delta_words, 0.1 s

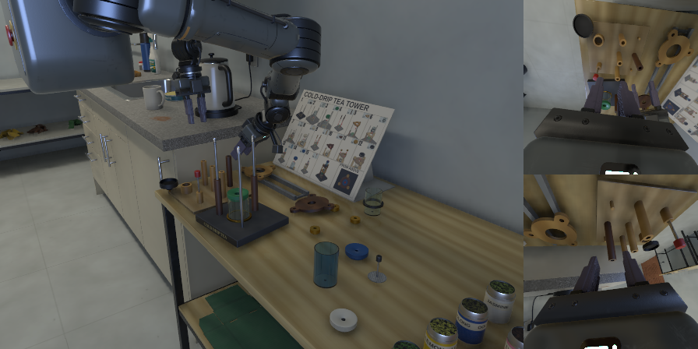R -74 413 1196, -53 75 40, -60 0 -80, 43. L -203 306 1200, 8 99 -15, 88 0 48, 28. Base. Camera 1312, -1 38 93, 100 2 0

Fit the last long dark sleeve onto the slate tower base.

R left 4 down 2 away 5 tipaway 1 L near 1 tipaway 0 B500500500
